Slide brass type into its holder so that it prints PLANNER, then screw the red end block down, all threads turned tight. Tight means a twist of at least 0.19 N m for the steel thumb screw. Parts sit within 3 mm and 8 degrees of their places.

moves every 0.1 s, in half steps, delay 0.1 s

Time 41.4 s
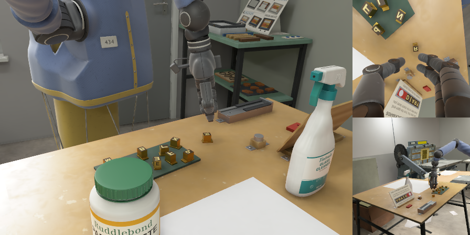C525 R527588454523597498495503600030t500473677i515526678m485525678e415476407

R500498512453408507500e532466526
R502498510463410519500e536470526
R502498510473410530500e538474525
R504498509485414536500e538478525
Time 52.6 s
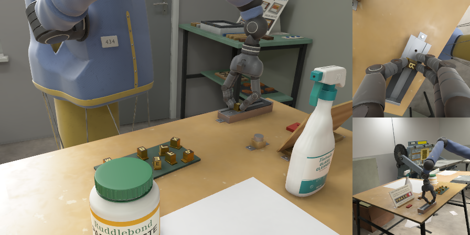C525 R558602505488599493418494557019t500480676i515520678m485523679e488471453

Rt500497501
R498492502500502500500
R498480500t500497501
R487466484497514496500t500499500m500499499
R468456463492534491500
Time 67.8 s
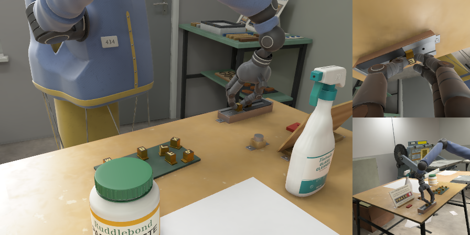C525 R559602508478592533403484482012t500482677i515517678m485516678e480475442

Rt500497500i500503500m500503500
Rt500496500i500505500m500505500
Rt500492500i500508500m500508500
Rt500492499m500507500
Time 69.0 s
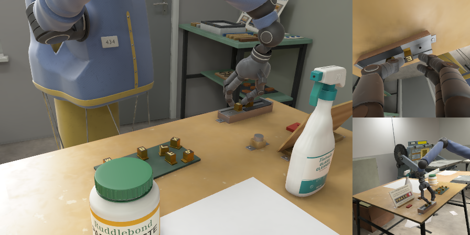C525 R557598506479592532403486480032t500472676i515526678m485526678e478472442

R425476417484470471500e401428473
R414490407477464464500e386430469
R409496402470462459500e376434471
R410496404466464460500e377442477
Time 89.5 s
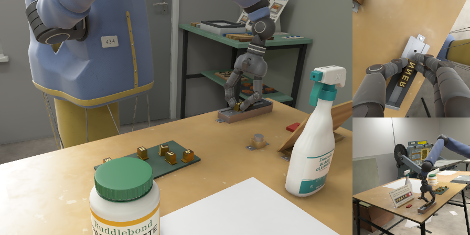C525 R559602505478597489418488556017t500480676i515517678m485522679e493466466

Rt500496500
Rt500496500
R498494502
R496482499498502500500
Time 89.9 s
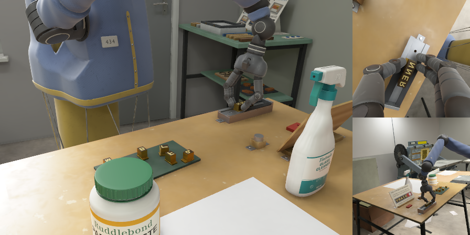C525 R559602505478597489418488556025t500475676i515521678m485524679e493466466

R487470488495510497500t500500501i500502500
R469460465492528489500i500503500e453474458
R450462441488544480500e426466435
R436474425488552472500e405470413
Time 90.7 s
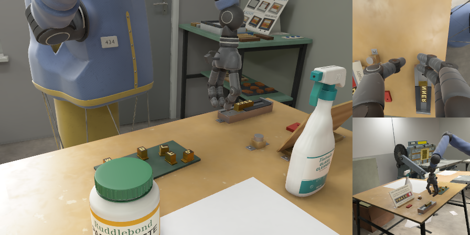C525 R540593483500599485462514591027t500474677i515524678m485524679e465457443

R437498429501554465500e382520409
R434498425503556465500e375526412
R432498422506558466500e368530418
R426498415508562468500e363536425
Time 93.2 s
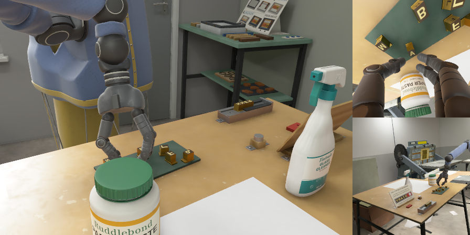C525 R476601408517591462598481499027t500475677i515524678m485524679e368484404

R500496502
hold
R501498504
R504500507
R504504509
R504510507
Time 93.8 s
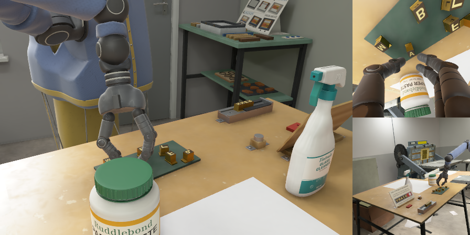C525 R476601408517591462598481499027t500475677i515524678m485524679e369484403

R501514506
R501516504
R501516504
R501510504
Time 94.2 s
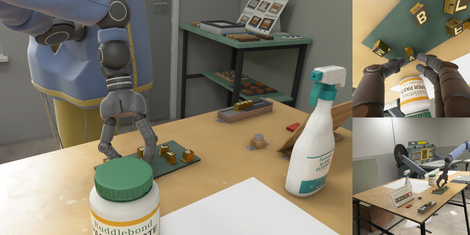C525 R476605409517591462598481499027t500475677i515524678m485524679e371485403

R501504504
hold
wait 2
Rt500505500i500496501m500494500
hold
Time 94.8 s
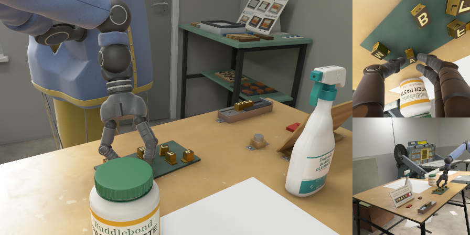C525 R476606409517591462598481499027t500475677i515524678m485524679e372486402

Rt500505500i500496500m500494499
Rt500502500m500498500
Rt500506498i500495498m500495498
Rt500503500i500497500m500498500
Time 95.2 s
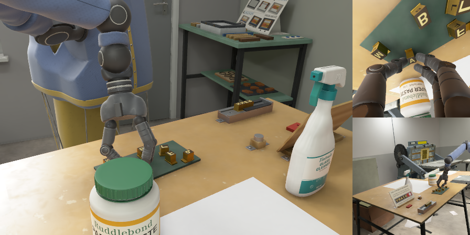C525 R476606409517591462598481499016t500480677i515520678m485518678e372486402

Rt500505498i500497499m500496498
Rt500510496i500492497m500493497
R498494502t500514494i500489496m500489496
R498486502t500511495m500492497
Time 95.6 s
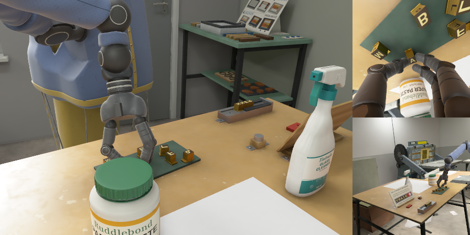C525 R476606409517591462598481499008t500485675i515518678m485512676e372486402

R503468506500498500500t500510496i500488496m500496499e489486508
R509446513499490504500t500507498i500489497
R521438533498474513500t500505498i500490497m500501501
R538452558498450521500t500504499i500491497m500502501
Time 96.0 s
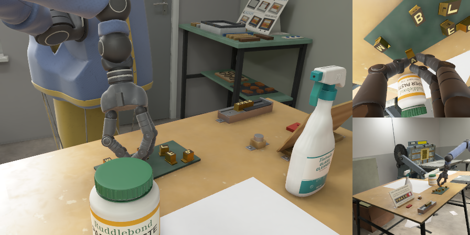C525 R478598410518591462598483504004t500486675i515519678m485506674e371482404

R556468579497428525500t500502499i500493497m500504502e562460514
R567484591495412525500t500501500i500494498m500504502e572466512
R570492598490406522500t500501500i500495498m500504502e573476508
R569498601489402516500t500501500i500496499m500503501e567488507
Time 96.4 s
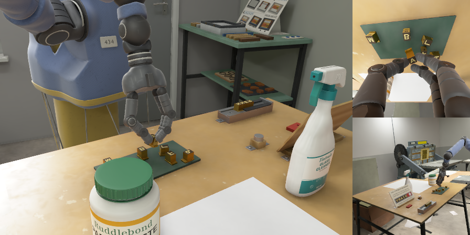C525 R490593427519593469583501556007t500484676i515518678m485510676e384473407

R571498602489402514500t500501500m500503501e565490508
R569498601489402514500i500497499e572490512
R573498602489402516500t500500499m500502501e580488515
R573496600492402522500i500498499e587488520
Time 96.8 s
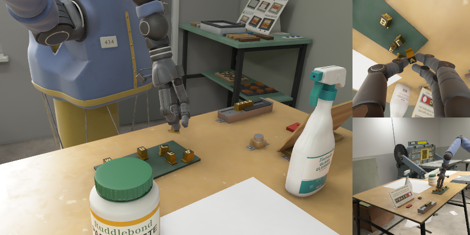C525 R506593448526594478524516596010t500483677i515518678m485513677e402468410

R572498598495402527500t500500499e597490526
R575496600500400531500t500502500i500497499e607490534
R574496598507400533500t500505499i500495499m500498499e612494541
R576496597515400534500t500509498i500492498m500495498e615498547
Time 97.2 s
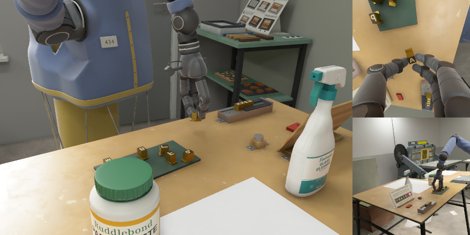C525 R522593468516598492451515586011t500482676i515518678m485513678e425464417

R573500594520402531500t500507498i500493498m500496499e616504551
R573502594525402526500t500504499i500494498e619512554
R571510592530406519500t500501499i500495498m500502500e615518557
R564522585531414510500i500496499m500503501
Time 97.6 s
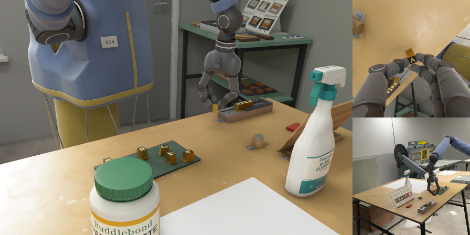C525 R538594488492599512406489531007t500484676i515518678m485510677e452463429

R553528571527426503500t500500499
R534520548520452498500t500501500i500497499m500502501
R517506525509476496500t500501500
R504498509504492497500
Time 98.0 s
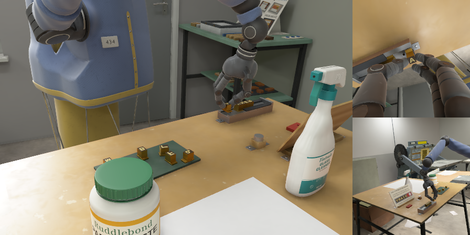C525 R548599501481596523402485484010t500482676i515518678m485512677e470467439

Ri500498499m500501500
hold
hold
Rt500501500
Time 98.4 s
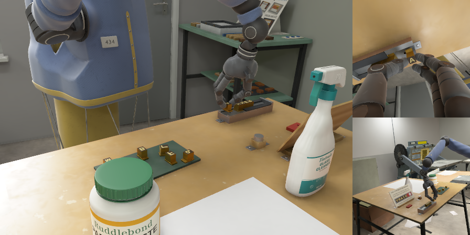C525 R548599501482596523403486482011t500482677i515518678m485513677e471468439

R498498502
R497498505493500493500
R495498507483502485500m500501500
R495500507485502487500
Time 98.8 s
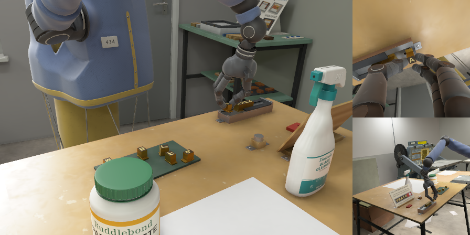C525 R548599501485597520402488483011t500482677i515518678m485513677e470467439

R497502505
R500506502498500498500
R500508502
R499506504500500502500
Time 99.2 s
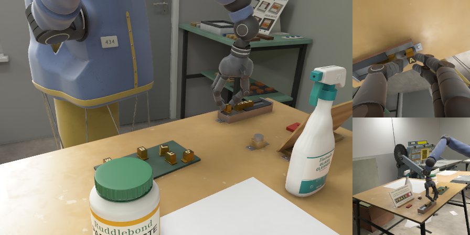C525 R548600502489598515402492484011t500482677i515518678m485514678e470465440

R499502504505500503500
R500502502509500504500
R502502498512500508500
R503502495512500510500e506520491
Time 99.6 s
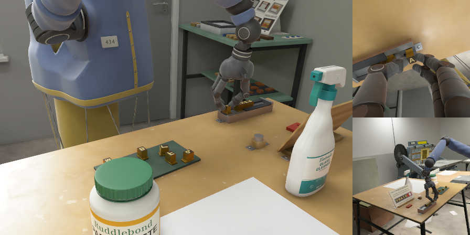C525 R548601502487597519402490484011t500482677i515518678m485514678e470468438

R504500497512500508500i500499500
R507498503507500505500
R507500507
R515500513
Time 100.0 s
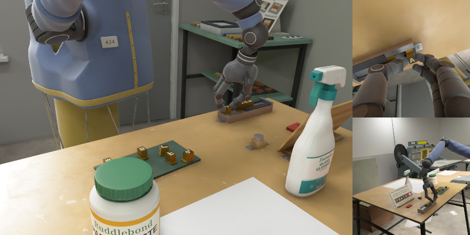C525 R549602501482595526403486483011t500482677i515518678m485514678e471471437

R522498518
R527498521
R527498521
R527498523
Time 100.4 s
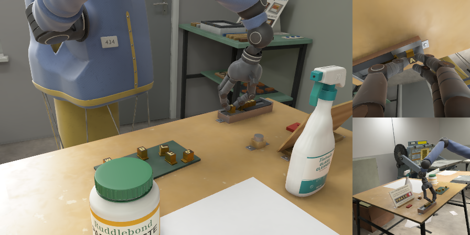C525 R553602504482595526403486483011t500483677i515518679m485514678e475472439

R527498521
R522498516
R515498513
R508498509
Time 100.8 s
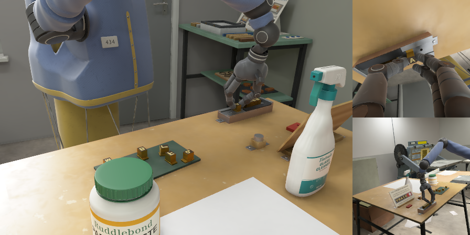C525 R559602508482595526403486483011t500483677i515518679m485514678e479473443

hold
hold
hold
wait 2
R498500502
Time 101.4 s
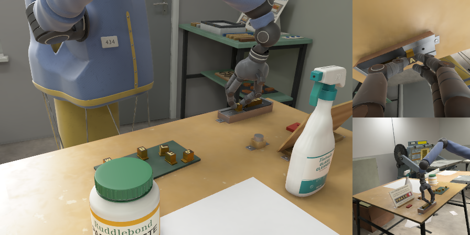C525 R559602508482595526403486483011t500483677i515518679m485514678e480473444

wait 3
Ri500499500
Rt500499500i500501500
Rt500498500i500502500m500502500
Rt500496500i500503500m500504500
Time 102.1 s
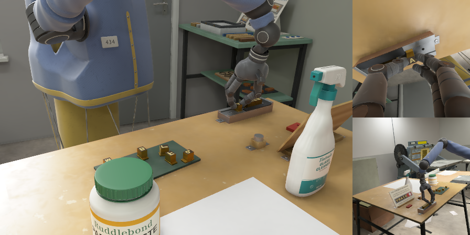C525 R559602508482595526403486483011t500483677i515519679m485514678e480473444

Rt500495500i500504500m500505500
Rt500493500i500504500m500507500
Rt500493500i500502500
hold
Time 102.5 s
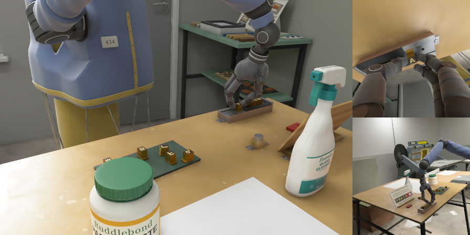C525 R559602508482595526402486483020t500478677i515522679m485519677e480473443

Rt500496500
Rt500498500
R498490502t500499500
R496476499
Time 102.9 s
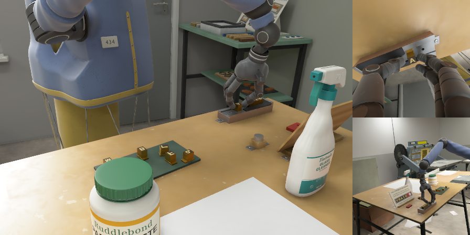C525 R559602508482595526402486483027t500473677i515523679m485522678e480473443

R482464481495496495500t500502500
R462456461488492490500e448442494
R438464435480488480500t500502500e419432481
R422480415473484469500e393436464
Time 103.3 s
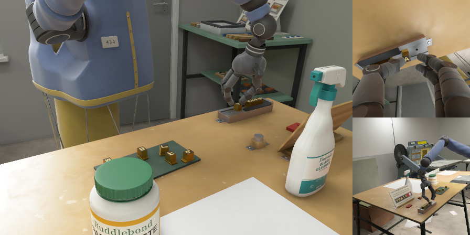C525 R555596503485597521403489481026t500474677i515523679m485522678e473466443

R412492403470482461500t500501500e377444455
R409496400466482462500e377452457
R411498399465482468500e390462467
R413500401465484478500e406470476
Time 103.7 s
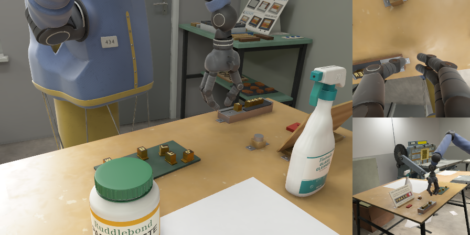C525 R537593483509600500405508469025t500475676i515523679m485522678e448453435

R415500400468484492500e424474486
R415500400469484506500e440500473
R417502398471486516500e456522462
R419510398474486521500e466544452
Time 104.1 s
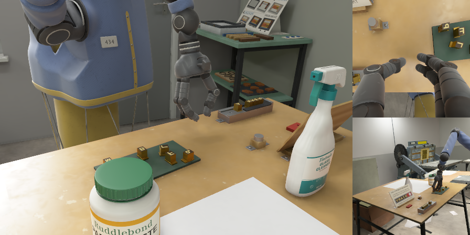C525 R518593461518596479411507455025t500476676i515523679m485523678e429449430

R424522405474488521500e480540459
R430534414474488515500e486530472
R448528441479492508500
R469514467487496505500
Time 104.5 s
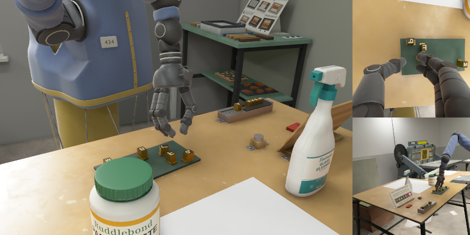C525 R501598440510593464417488446025t500476676i515523679m485523678e421456421

R487504488
R498500498
hold
hold
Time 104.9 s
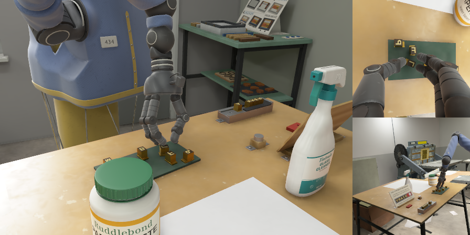C525 R497600436509591459418483445025t500476676i515523679m485523678e421457420

R498500500
R498504498
R498508498
R498512500500498500500
